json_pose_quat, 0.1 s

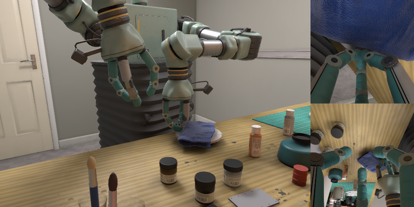R 408 -306 177, 6 25 -97, -74 67 13, 42, tips 0 -29 147, 25 15 146, -25 14 147. L 345 -115 37, 0 0 -100, 99 -16 0, 0, tips 0 3 146, 5 -5 146, -5 -5 146. Camera 806 -587 276, -75 62 -24, 64 76 -3
{"right": {"position": [0.408, -0.306, 0.177], "rotation": [0.077, -0.396, 0.909, 0.103], "gripper": 0.042, "thumb": [0.000, -0.029, 0.147], "index": [0.025, 0.015, 0.146], "middle": [-0.025, 0.014, 0.147]}, "left": {"position": [0.345, -0.115, 0.037], "rotation": [0.002, -0.762, -0.647, -0.001], "gripper": 0.000, "thumb": [0.000, 0.003, 0.146], "index": [0.005, -0.005, 0.146], "middle": [-0.005, -0.005, 0.146]}}

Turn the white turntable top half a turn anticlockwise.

{"right": {"index": [0.026, 0.014, 0.146]}, "left": {"position": [0.358, -0.130, 0.036], "rotation": [0.001, -0.691, -0.723, -0.002], "gripper": 0.048, "thumb": [0.000, -0.027, 0.122], "index": [-0.031, 0.017, 0.109], "middle": [0.030, 0.017, 0.109]}}
